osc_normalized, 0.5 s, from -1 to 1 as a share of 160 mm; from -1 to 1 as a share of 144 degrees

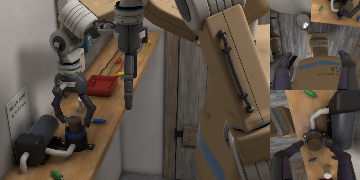R 453 -136 85, 0 0 -100, 95 -30 0, 55, tips 0 -39 146, 0 33 147. L 278 59 285, 0 0 -100, 0 -100 0, 126, tips 0 75 146, 0 -74 147. Base. Camera 210 928 707, 6 -89 -44, -100 -6 -1

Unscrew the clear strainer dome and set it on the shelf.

[-0.001, -0.001, -0.009, 0.000, 0.000, 0.000, 0.45, 0.000, 0.099, -0.027, 0.000, -0.180, -0.057, 0.000, 0.000, 0.000, 0.000, 0.000, 0.000, -1.00, 0.000, 0.000, 0.000, 0.000, 0.000, 0.000, 0.000, 0.000, 0.000]
